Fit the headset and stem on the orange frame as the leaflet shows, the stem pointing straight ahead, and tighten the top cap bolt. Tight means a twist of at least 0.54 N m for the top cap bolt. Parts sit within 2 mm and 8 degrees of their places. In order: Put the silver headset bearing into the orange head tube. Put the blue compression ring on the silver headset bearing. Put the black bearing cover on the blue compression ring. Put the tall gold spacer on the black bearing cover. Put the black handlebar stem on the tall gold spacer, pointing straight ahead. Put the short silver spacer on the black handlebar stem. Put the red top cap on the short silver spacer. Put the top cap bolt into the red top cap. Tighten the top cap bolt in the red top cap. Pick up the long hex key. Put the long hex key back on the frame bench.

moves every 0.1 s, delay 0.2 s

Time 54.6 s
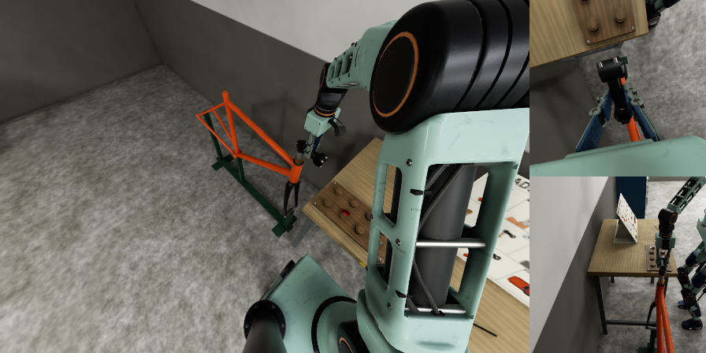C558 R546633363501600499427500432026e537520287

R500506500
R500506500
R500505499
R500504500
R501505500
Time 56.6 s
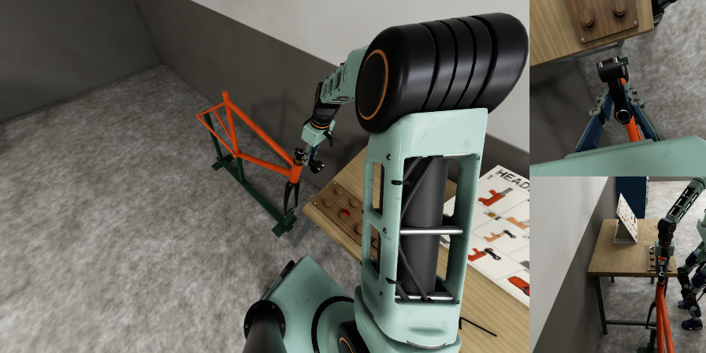C558 R546645363501600499426500432026e537525292

R501501499500500500513
hold
R500500500
hold
hold
hold
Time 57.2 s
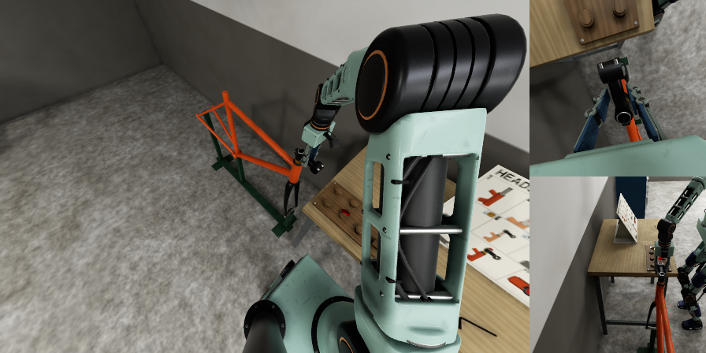C558 R546645363501600499426500432039e537525292

R500493500
R500485500
R502474498
R505467495500498500512
R513465487500491500500
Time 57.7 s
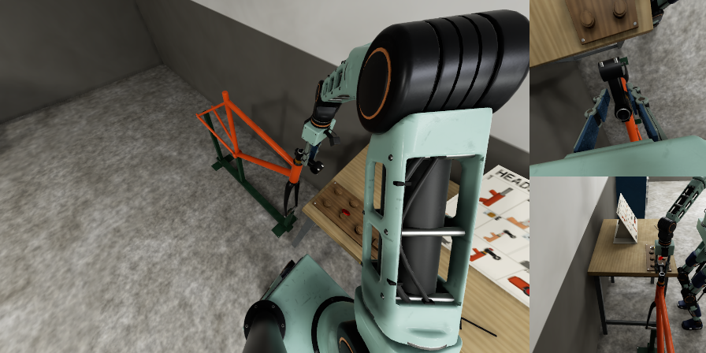C558 R546642363501600499426500432039e537524291

R521471479499482500500
R528484474500471500500
R531498470500463500500
R532506468500459500500
R532509469499458500500
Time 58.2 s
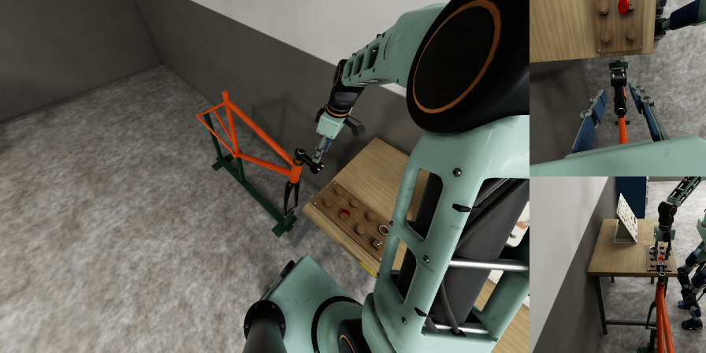C558 R555627355502600500446501416051e542514280

R532510469499459500500
R532511469500459501500
R532510468500458501500
R533510468500457500500
R532510469500458500500
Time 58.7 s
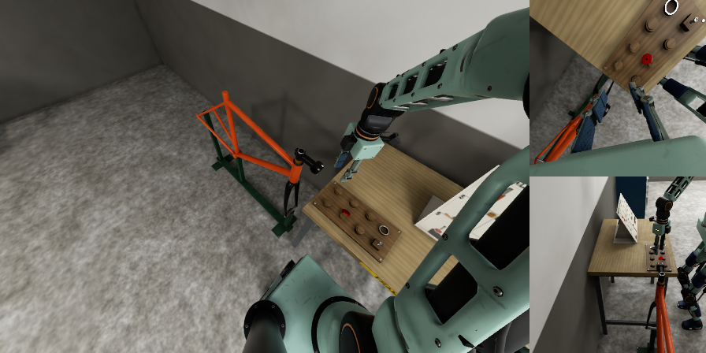C558 R572632337501600501520501402051e553509270

R532510469499458499500
R532510469499458499500
R531510469500458500500
R533511468500458500500
R533511468500458500500
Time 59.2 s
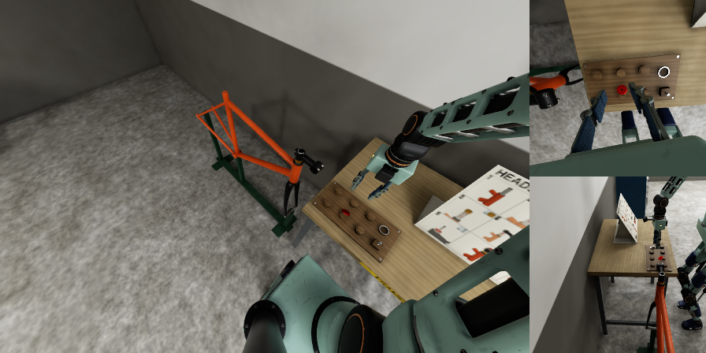C558 R589638320501600501584500445051e564507262

R531510469499458500500
R532511469499458499500
R529517471500458499500
R523522476500459500500
R515524486500466500500
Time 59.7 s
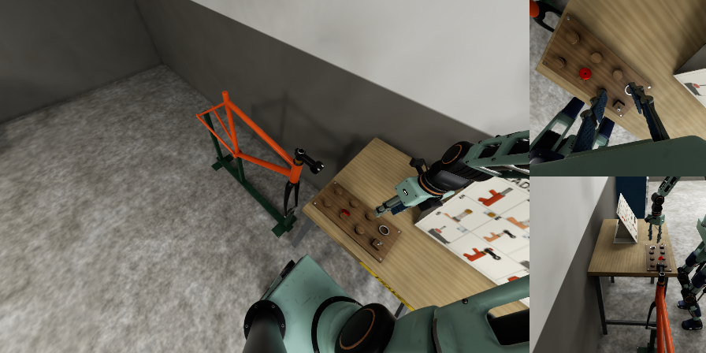C558 R607643303500600500598500520051e575508255

R507522494500476499500
R502515498500487499500
R500509500
R500504500
hold
